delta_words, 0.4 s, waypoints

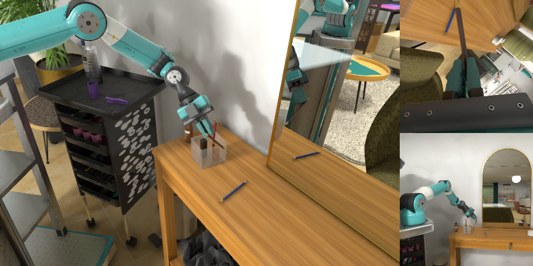R 26 506 776, 50 71 -50, 84 -55 6, 7. Camera 688, 0 55 84, 100 0 0

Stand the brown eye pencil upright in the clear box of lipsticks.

R left 15 up 30 away 41 tipnear 19 ccw 17 tipleft 13 close 6
